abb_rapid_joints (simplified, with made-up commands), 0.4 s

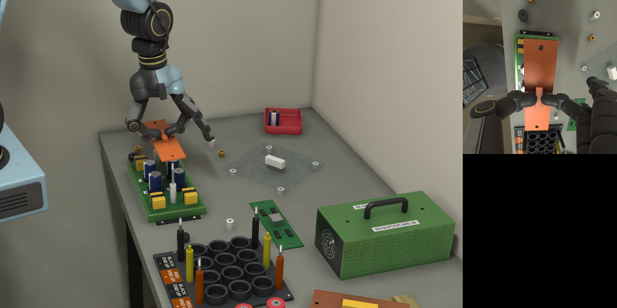R joints -3 14 7 138 -10 22 31, 500 58 143, 11 -2 -99, 97 -23 11, 5, tips 0 -17 157, 30 97 176, 0 12 159, -30 95 177. Torso joints 541. Base. Camera -180 -1329 922, 46 75 -47, 86 -52 2
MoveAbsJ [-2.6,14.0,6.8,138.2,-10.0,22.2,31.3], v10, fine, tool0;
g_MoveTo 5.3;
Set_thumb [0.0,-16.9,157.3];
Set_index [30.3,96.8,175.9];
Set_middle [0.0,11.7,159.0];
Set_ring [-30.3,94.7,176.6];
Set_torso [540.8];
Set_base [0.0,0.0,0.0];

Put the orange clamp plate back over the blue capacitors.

MoveAbsJ [-3.1,14.6,6.3,138.2,-10.6,22.0,32.1], v20, fine, tool0;
g_MoveTo 0.0;
Set_thumb [0.0,-2.3,148.8];
Set_index [30.3,96.4,176.1];
Set_middle [0.0,-10.8,144.0];
Set_ring [-30.3,94.6,176.7];
Set_base [-0.1,0.0,0.0];
